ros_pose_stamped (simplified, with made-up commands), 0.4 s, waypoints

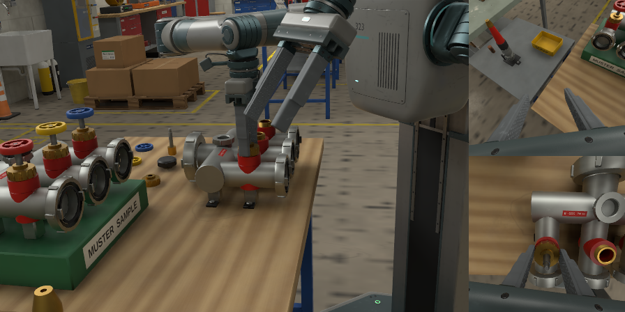R 438 -74 139, 0 0 -100, -72 -69 0, 48. L 584 278 312, 61 1 -79, 3 -100 0, 70. Base. Camera 950 925 513, -40 -85 -33, -89 45 -6
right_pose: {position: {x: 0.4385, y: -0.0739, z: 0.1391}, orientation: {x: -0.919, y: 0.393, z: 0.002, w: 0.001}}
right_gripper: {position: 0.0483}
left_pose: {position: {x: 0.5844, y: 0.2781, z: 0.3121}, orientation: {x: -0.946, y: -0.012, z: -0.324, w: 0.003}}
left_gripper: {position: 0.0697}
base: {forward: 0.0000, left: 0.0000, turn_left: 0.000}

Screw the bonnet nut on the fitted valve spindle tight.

right_pose: {position: {x: 0.4382, y: -0.0739, z: 0.1403}, orientation: {x: -0.910, y: 0.415, z: 0.001, w: -0.001}}
right_gripper: {position: 0.0633}
left_pose: {position: {x: 0.5841, y: 0.2781, z: 0.3119}, orientation: {x: -0.946, y: -0.012, z: -0.324, w: 0.003}}
base: {forward: 0.0000, left: 0.0002, turn_left: 0.000}
